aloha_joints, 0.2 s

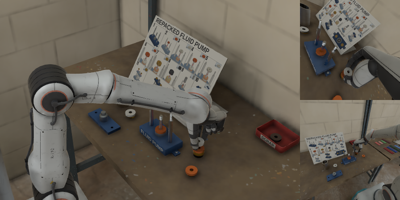R joints 12 -1 117 28 50 -86, 577 8 72, 3 1 -100, 82 57 3, 31, tips 22 39 177, 34 90 178, 9 91 178, -14 57 88, -30 57 79. Torso joints 369. Base. Camera -153 -884 1104, 41 68 -60, 86 -52 0
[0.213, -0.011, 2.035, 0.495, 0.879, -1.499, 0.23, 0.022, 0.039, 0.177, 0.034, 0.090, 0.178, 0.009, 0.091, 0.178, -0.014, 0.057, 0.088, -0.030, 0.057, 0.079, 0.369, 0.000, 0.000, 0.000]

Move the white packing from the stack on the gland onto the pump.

[0.186, -0.070, 1.985, 0.395, 0.974, -1.419, 0.12, 0.022, 0.049, 0.175, 0.033, 0.084, 0.176, 0.009, 0.085, 0.176, -0.014, 0.058, 0.084, -0.030, 0.058, 0.076, 0.369, 0.000, 0.000, 0.000]
